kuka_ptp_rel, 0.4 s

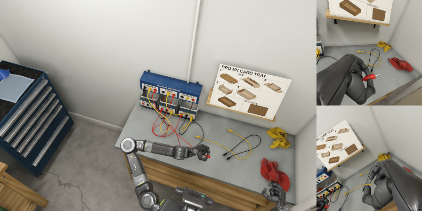R joints 147 89 -96 123 -77 55 -93, 424 -262 370, 31 85 -42, 94 -35 -1, 9, tips 17 29 106, 18 64 108, 6 43 74, -10 40 66, -22 39 59. L joints 121 58 -93 128 71 -47 110, 469 66 241, 9 -76 -64, -99 -12 0, 1, tips 18 -35 106, 19 -57 108, 7 -45 63, -10 -43 55, -22 -42 51. Torso joints 195. Base. Camera -195 -20 1602, 49 34 -81, 56 -83 -1

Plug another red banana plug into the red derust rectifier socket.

L: PTP_REL {A1 2.02, A2 -4.66, A3 3.52, A4 -3.93, A5 2.80, A6 -1.59, A7 2.72}
L: GRIP(0.5)
